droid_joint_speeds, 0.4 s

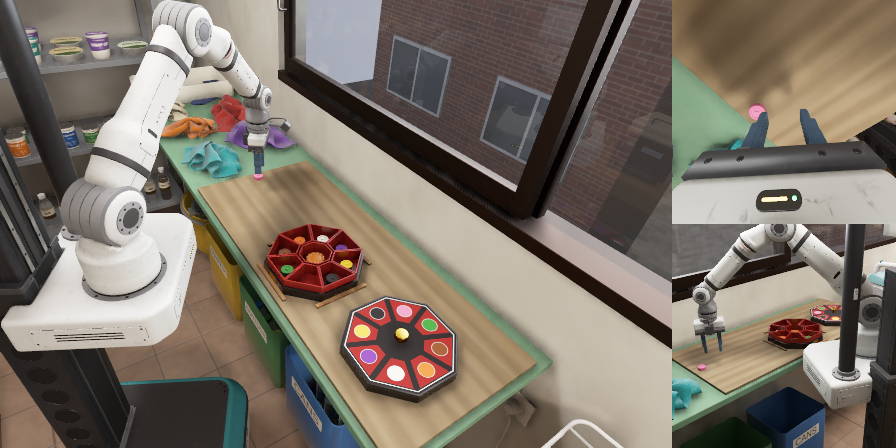R joints -64 44 92 -1 47 71, 317 517 908, -1 -5 -100, -11 -99 5, 45. Torso joints 538. Base. Camera 397 -691 1601, 12 79 -61, 99 -10 6

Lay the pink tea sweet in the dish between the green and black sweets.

[-0.10, 0.21, -0.27, 0.00, -0.02, 0.49, 0.59, 0.000, 0.000, 0.000, 0.000]
